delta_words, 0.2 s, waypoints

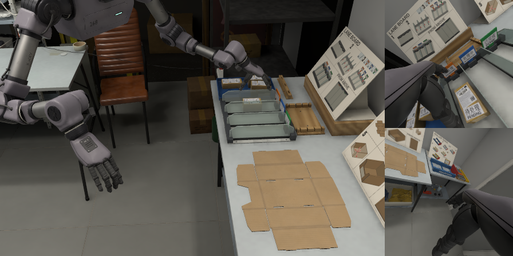R -278 746 799, 0 100 0, 79 0 -62, 96, tips 15 -12 123, 26 105 124, 5 106 125, -16 106 122, -40 102 103. L 277 909 1555, 1 100 1, -100 1 -2, 96, tips 12 19 120, 27 -118 119, 5 -115 124, -17 -113 119, -40 -105 101. Base. Camera 1016, -1 59 81, 100 2 0

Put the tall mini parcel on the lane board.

R down 1 away 1 tipaway 0t500500500 L right 20 up 8 away 44 cw 2t500500500i500501500r500501500l500498499 B500500500
